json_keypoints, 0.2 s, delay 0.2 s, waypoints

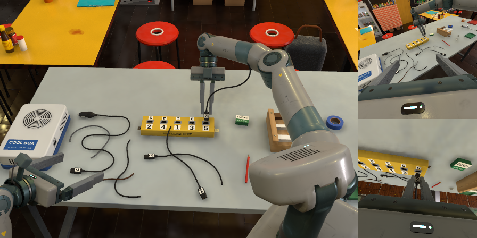R 595 -481 878, -40 57 -72, -82 -58 0, 19. L 608 76 1073, 12 -87 -48, -99 -15 2, 128. Camera -11 384 1836, 47 -55 -69, -77 -63 -3
{"right": {"points": [643.1, -549.5, 964.5, 611.1, -469.7, 878.5, 579.3, -492.2, 878.3]}, "left": {"points": [593.6, 180.2, 1131.5, 535.0, 65.1, 1075.1, 681.3, 87.3, 1071.8]}}

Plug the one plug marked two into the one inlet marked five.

{"right": {"points": [642.0, -547.0, 955.6, 601.7, -471.5, 870.9, 584.9, -483.3, 870.8]}, "left": {"points": [593.6, 180.4, 1131.4, 535.0, 65.2, 1075.0, 681.3, 87.5, 1071.8]}}
